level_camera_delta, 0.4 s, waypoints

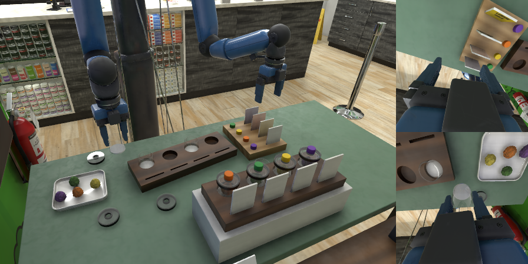R -256 490 676, -1 100 0, -86 -1 -52, 48. L 275 454 915, 0 100 0, -83 0 -56, 94. Base. Camera 1466, 1 56 83, 100 -1 0

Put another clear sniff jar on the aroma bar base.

R639499523500500499490 L500500500 B500500500
